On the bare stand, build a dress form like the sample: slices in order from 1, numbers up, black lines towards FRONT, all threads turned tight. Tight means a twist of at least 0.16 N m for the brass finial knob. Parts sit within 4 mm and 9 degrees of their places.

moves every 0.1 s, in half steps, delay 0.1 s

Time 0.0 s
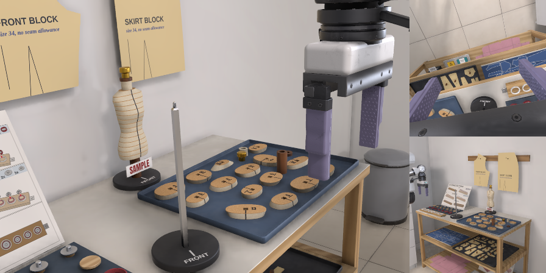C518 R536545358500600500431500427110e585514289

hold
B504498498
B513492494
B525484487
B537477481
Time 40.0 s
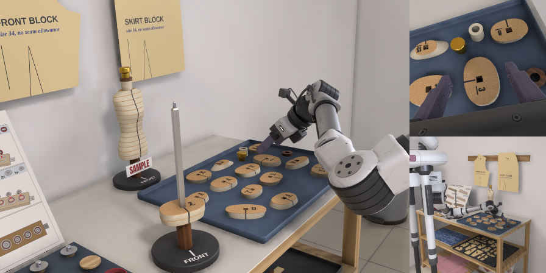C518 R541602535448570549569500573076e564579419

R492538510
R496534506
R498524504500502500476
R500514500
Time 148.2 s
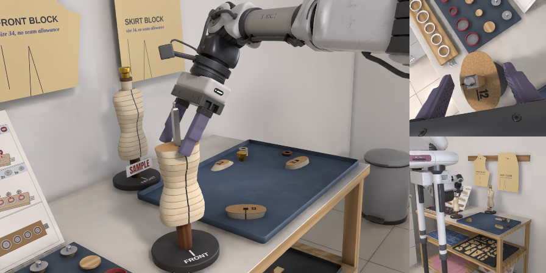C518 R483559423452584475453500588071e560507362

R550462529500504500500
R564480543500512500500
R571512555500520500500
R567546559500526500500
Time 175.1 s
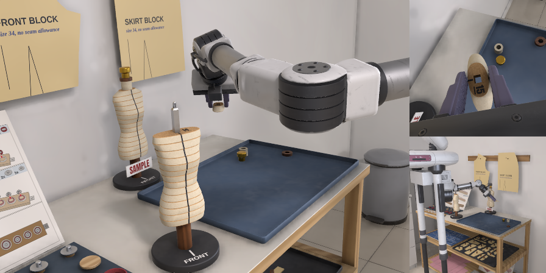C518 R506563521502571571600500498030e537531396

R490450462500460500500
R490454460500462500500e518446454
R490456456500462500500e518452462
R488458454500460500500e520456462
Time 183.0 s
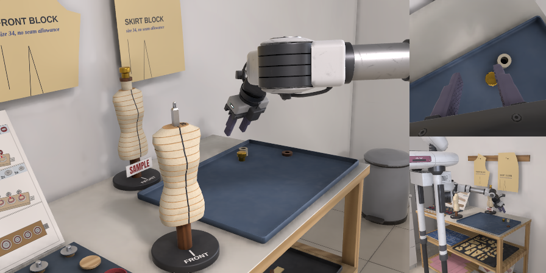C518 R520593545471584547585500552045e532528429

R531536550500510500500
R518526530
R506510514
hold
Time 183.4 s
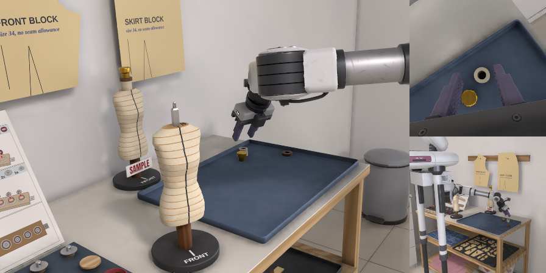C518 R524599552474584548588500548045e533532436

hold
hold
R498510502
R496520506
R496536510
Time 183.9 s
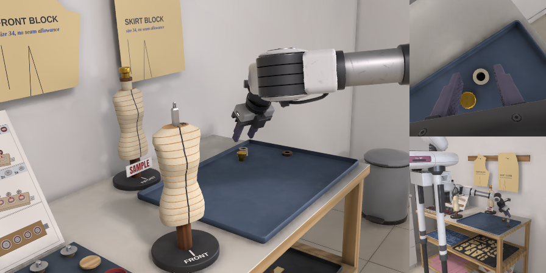C518 R524601553474584548588500548045e533533437

R496544510
R498540506
R498528500500500500477
R498516500
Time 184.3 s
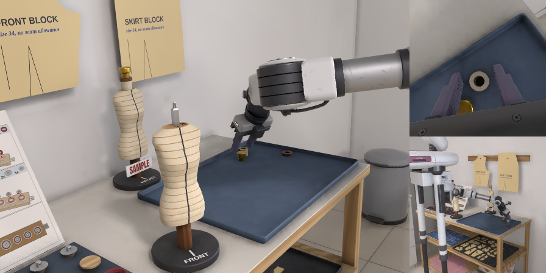C518 R523609554474584548588500548045e534537439

R500510500
hold
R500502500
hold
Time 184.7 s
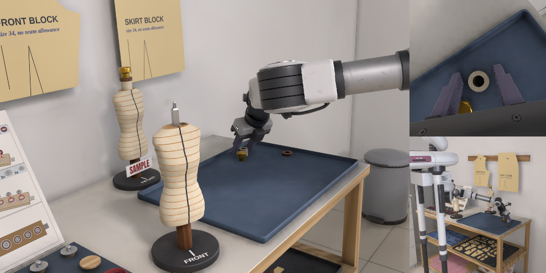C518 R523610554474584548588500548036e534538439

hold
hold
hold
R500486500
R500470496
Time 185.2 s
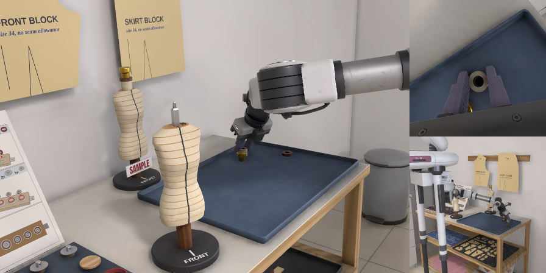C518 R523610554474584548588500548024e534538439

R494446482
R488428464
R481420442
R477424424
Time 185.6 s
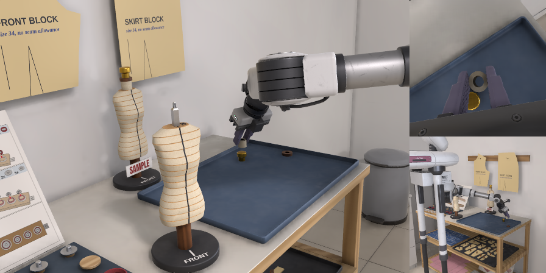C518 R522598549474584548588500548024e532530430

R473428414
R473430412
R471432412e511450410
R471432410e517452408
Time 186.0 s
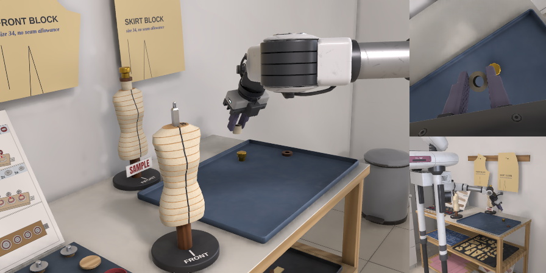C518 R516582531473584548587500548024e533520411

R471434408
R471436408
R469440406
R469440406
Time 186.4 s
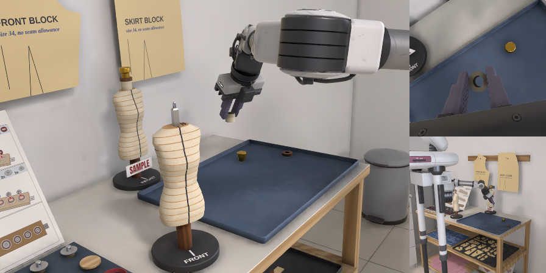C518 R511569512473583548587500548024e539513392

R469440406
R471440406
R469442404
R469444404
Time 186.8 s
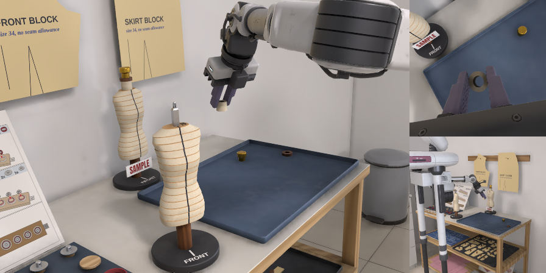C518 R504556492473584548587500549024e548510376

R467446402
R469448402
R469452402
R467454400500502500500
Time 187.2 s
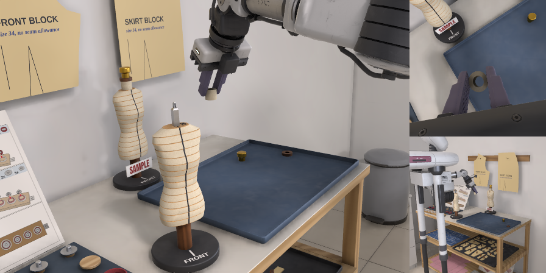C518 R498545471473584548587500549024e557510364

R467458398
R467460398
R467466396
R465476396
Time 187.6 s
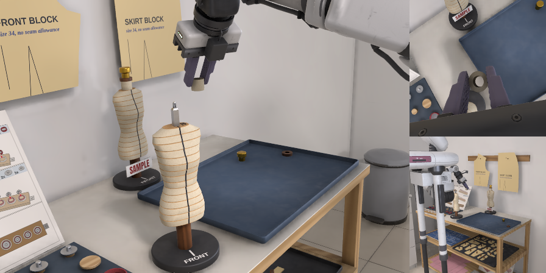C518 R491536450474583548588500548024e565511356

R467488400
R471500410
R479508434
R486512460
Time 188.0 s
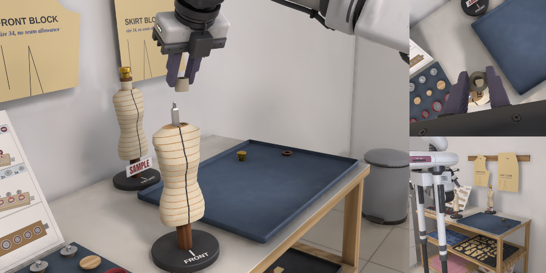C518 R485534429474584548588500548024e570515352

R494508482
hold
hold
hold
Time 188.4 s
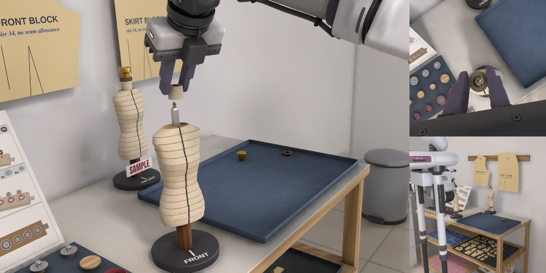C518 R484535426474584548588500548024e570515351

R496508500
R492516500
R492522500
R496526500
R500526500
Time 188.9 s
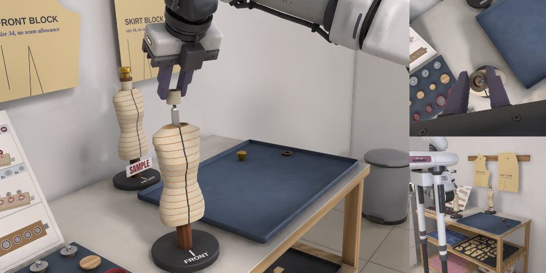C518 R483539426474584548588500548024e570518351

R502524500
R500530500
R498528500500500500518
R500524500
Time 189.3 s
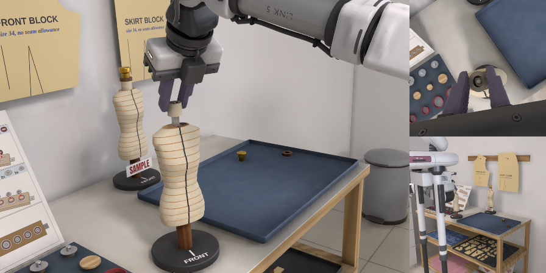C518 R483544426474584548588500548024e571520350

R500520500
R500512500
R500504500
hold
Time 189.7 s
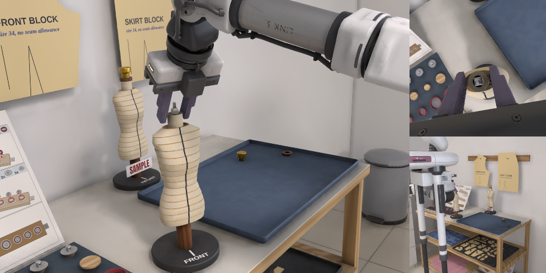C518 R483548426474584548588500548042e571522350

hold
hold
R500500500
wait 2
R504492492
R510480482
R522460466
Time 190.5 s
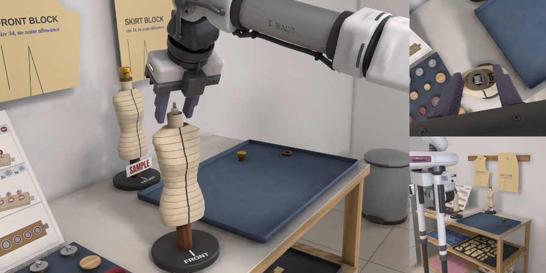C518 R484546424474584548588500548042e572521349

R536446460500502500500
R560448483500508500500
R580464515500514500500e530500482
R581492551500518500500e514516490
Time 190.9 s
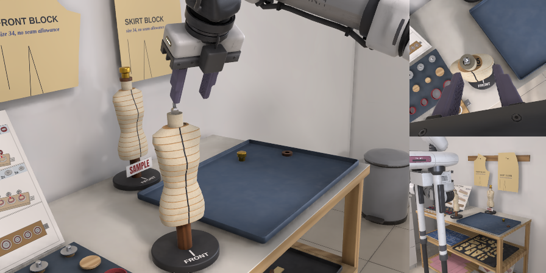C518 R496536421476584549590500544042e579519345

R573518575500520498500
R563534589500520498500
R557540593500520500500
R553542593500520500500
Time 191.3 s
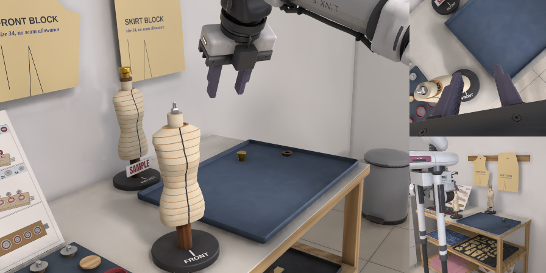C518 R509541439483584552595500531042e577522346

R549544593500520500500
R547546594500518498500
R545546594500518498500
R545548592500520500500
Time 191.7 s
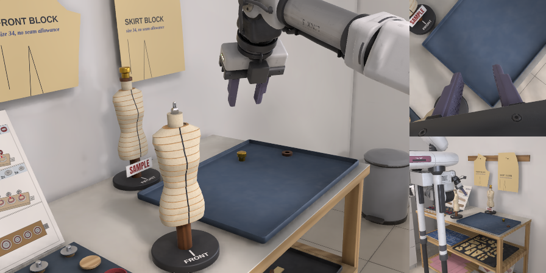C518 R519551458491584554598500517042e568525352

R543548592500520500503
R541548592502518500500
R541550592502518500500
R541550592500516500500
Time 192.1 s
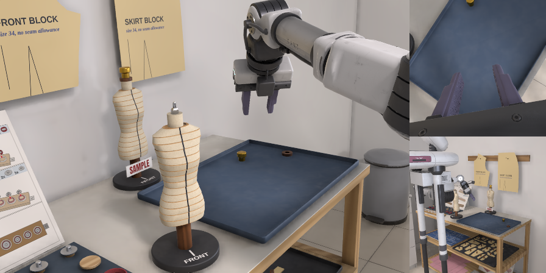C518 R528561478498584555600500504045e557528362

R539550592500512500500
R539550592
R539552592
R537550592
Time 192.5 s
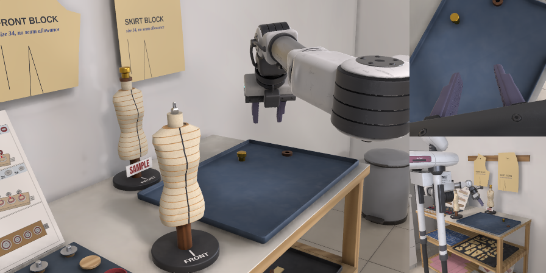C518 R536572498502584555600500498045e546530376

R537550592
R537552590
R535552590
R535552592
